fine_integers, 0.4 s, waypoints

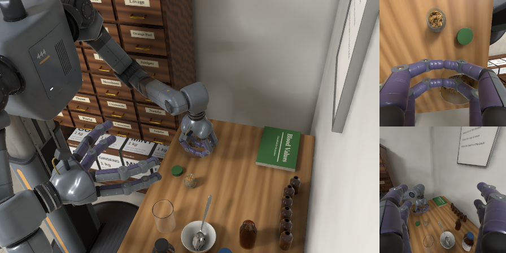R 511 -286 511, 50 86 -7, 87 -50 5, 151, tips 22 -87 176, 22 87 176, -22 87 176, -22 -87 176. L 524 137 79, 0 -1 -100, -98 21 0, 0, tips 22 8 155, 22 -6 155, -22 -8 156, -22 7 156. Camera 848 -765 1094, -27 68 -68, 95 31 -6
51054,-28555,51109,-16359,-9971,-15705,15130,2211,-8740,17601,2211,8721,17607,-2211,8720,17607,-2211,-8720,17607,52422,13659,7907,19774,-24385,90,0,2214,823,15549,2211,-604,15541,-2211,-774,15598,-2211,688,15603

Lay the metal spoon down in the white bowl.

51027,-28518,51128,-16367,-9978,-15708,15130,2211,-8739,17601,2211,8718,17607,-2211,8718,17607,-2211,-8718,17607,49806,19695,7797,23043,-21321,-30,0,2214,637,15418,2211,-177,15318,-2211,-221,15349,-2211,189,15354
